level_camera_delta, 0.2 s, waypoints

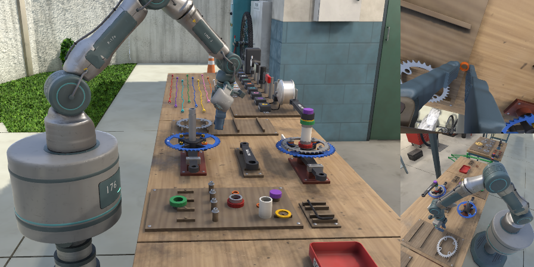R 73 480 1534, -12 99 4, 4 4 -100, 17. Base. Camera 513, 0 32 95, 100 0 0

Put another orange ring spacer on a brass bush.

R496472491499503500497 B500500500
